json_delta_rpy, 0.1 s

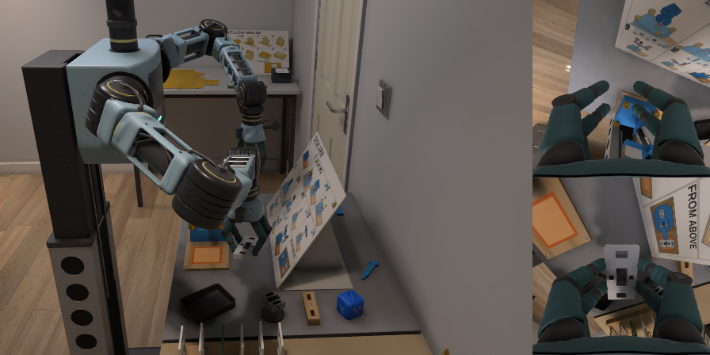R 328 -142 913, 4 0 -100, 93 -36 4, 35, tips 19 -25 130, 19 27 131, -19 26 131, -19 -26 131. L 352 200 975, 0 0 -100, 35 -94 0, 31, tips 18 24 131, 19 -24 131, -19 -24 131, -19 24 131. Base. Camera 293 -1142 1572, 7 90 -43, 100 -7 2

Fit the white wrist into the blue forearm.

{"right": {"position": {"x": -8.8, "y": 10.0, "z": 21.0}, "rotation": {"roll": -0.3, "pitch": -0.3, "yaw": -7.2}, "grip": 0.19}}
